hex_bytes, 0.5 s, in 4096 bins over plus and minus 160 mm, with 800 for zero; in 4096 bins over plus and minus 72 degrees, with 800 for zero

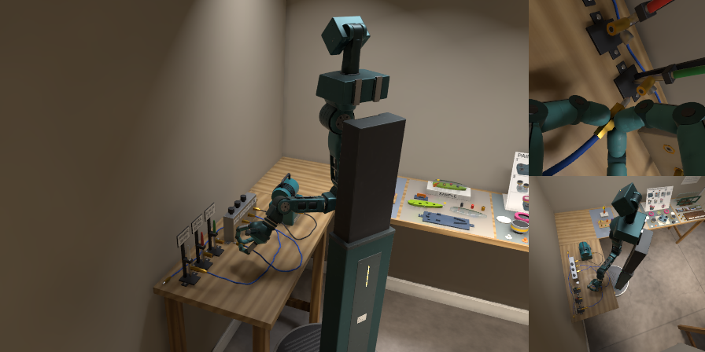R -95 998 1464, -75 62 22, -4 -38 92, 8, tips 0 -16 137, 6 3 134, -12 7 137. Base. Camera 1930, 0 43 90, 100 -1 0

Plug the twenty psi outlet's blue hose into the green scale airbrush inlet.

79390BA2F7B37AE849FFF8007F480580D8078087ED80D80C800800800
